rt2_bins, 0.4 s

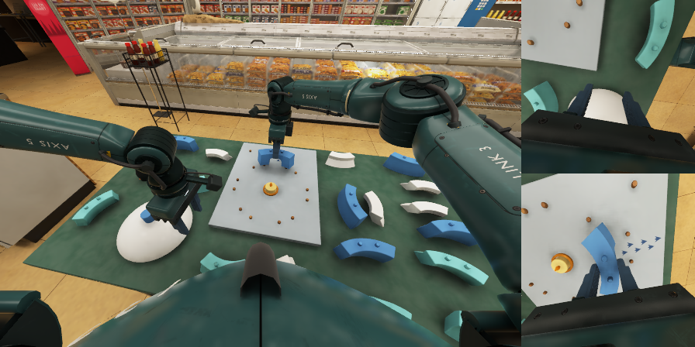R 596 -56 93, 0 0 -100, 98 -18 0, 33. L 329 172 98, -1 0 -100, -97 24 1, 54. Base. Head 0 46. Camera 110 0 481, 70 0 -72, 0 -100 0

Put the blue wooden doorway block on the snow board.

0 128 128 117 126 128 128 255 128 128 128 128 128 128 129 128 128 128 128 128
